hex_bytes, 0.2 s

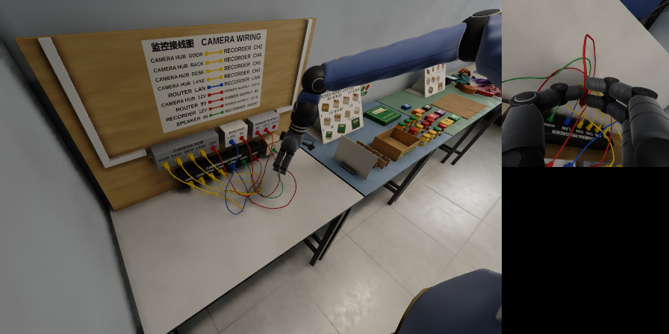R 164 616 667, -16 98 -11, -45 -17 -87, 1, tips 0 -14 159, 15 9 160, -15 11 161. Base. Camera 822, 4 68 74, 100 -6 0

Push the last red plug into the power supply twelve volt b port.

6E957A70E7FF7D3929FFF8007F280E80080F805800800800800800800
